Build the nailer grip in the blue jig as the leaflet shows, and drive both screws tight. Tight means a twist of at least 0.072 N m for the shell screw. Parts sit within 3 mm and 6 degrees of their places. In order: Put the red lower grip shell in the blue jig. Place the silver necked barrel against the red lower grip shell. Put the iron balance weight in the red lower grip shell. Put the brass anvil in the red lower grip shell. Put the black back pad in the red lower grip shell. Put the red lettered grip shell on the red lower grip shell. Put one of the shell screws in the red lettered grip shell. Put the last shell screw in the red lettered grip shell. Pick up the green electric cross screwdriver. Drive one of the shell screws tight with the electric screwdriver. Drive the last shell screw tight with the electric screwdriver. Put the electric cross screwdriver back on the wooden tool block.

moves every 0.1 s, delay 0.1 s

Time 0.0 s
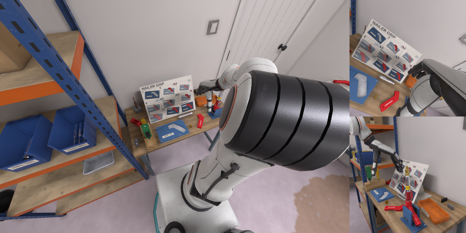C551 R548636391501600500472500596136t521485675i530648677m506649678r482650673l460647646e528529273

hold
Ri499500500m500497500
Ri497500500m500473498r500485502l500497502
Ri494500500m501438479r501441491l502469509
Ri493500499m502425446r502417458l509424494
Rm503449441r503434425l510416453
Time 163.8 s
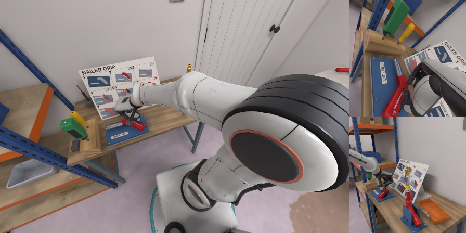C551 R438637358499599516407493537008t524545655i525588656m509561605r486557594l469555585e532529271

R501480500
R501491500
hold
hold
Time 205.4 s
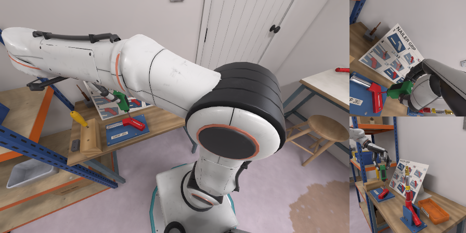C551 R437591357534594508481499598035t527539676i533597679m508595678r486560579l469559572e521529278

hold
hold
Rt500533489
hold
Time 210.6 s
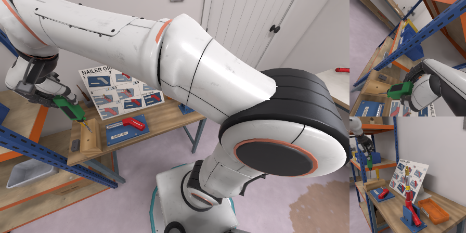C551 R402574329494596528400496492036t521538677i533595678m509595678r486560579l469559572e531529274

R488495488503484501500
R488495489503484501500
R490496490503486500500
R492499492502489500500
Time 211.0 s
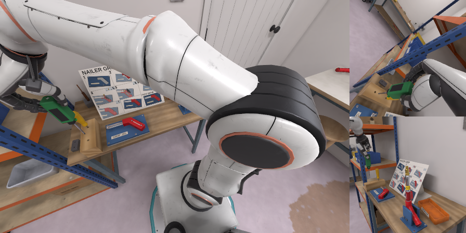C551 R396573324487594531405497468036t521538677i533595678m509595678r486560579l469559572e527529275

R495504493501492500500
R497510497501495500500
R499507498
R501501499500499501500
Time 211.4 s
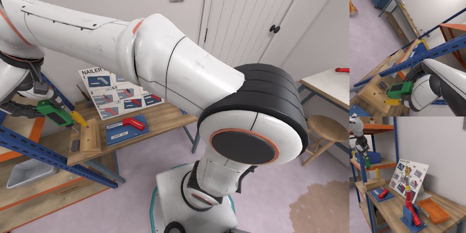C551 R393576322484594531409499458036t521538677i533595678m509595678r486560579l469559572e524529277

hold
hold
hold
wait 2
R501507500
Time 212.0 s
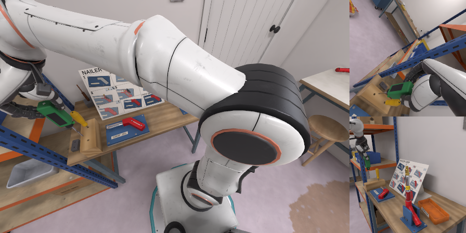C551 R393576322483593531410498457036t521538677i533595678m509595678r486560579l469559572e525529276

R501515500499500499500
R502518500
R502514500
R502510500
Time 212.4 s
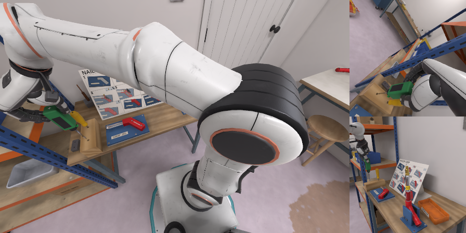C551 R393582322484594530409498457036t521538677i533595678m509595678r486560579l469559572e525529277

R501508500
R501507500
R501505499
hold
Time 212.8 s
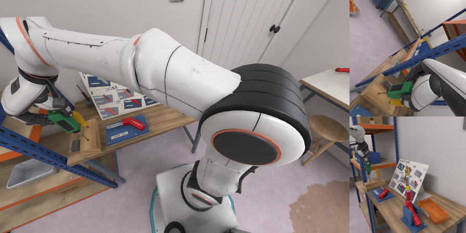C551 R393587322484594530409498458036t521538677i533595678m509595678r486560579l469559572e525529276

hold
hold
hold
R501503500
R501508500
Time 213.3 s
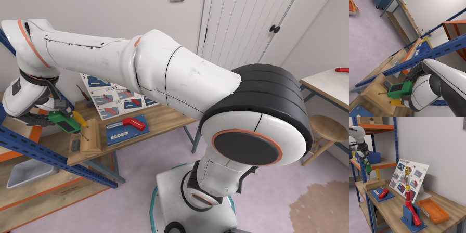C551 R393587322484594530410498457036t521538677i533595678m509595678r486560579l469559572e525529276

R501511500
R502513500
R502515500
R501515500
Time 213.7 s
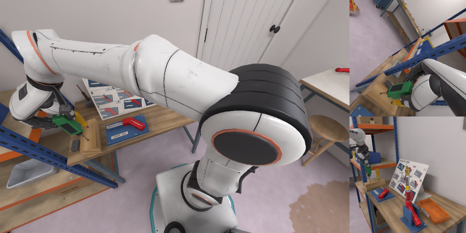C551 R393592322484594530409498458036t521538677i533595678m509595678r486560579l469559572e525529276

R501514500
R502512499t505534489i498482495m499485495
R502509499
R501505499
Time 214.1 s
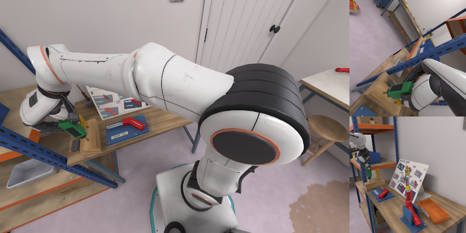C551 R393599322484594530409498458036t521538677i533595678m508595678r486560579l469559572e525529276

R501502500
R501501500
hold
hold
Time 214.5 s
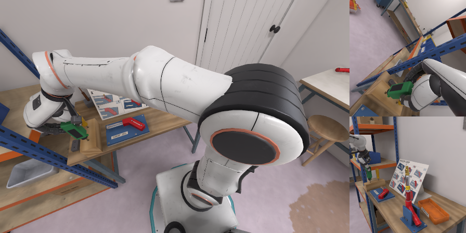C551 R393601322484594530409498458036t522538677i533595678m508595678r486560579l469559572e525529277

hold
hold
hold
R501497500t503534489m500485495
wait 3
R501499500t501518496i499491498m500492498
Rt501500500i499500500m500499500
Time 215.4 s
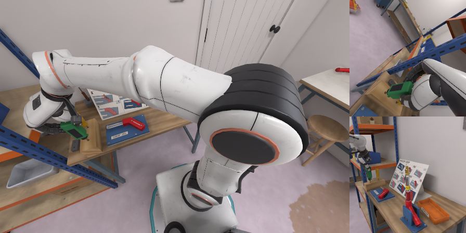C551 R393601322484594530410498457036t522538677i534595678m509595678r486560579l469559572e525529277

Rt500499500i500501500m500501500
Rt500499500i500502500m500502500
Rt500499500i500502500m500502500
Rt500498500i500502500m500502500
Rt500492499i500507499m500507499r500500504l501498504
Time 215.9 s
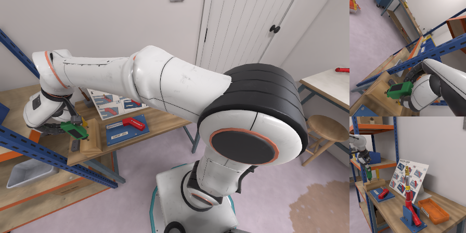C551 R393601322484594530409498458041t522535677i533598678m509598679r486560579l469559572e524529277

Rt499489499i500512499m500512499r500498505l500498504
Ri500509500m500509500r500497510l501498508
Rm500504500l501498506
Rr500500505l500500504
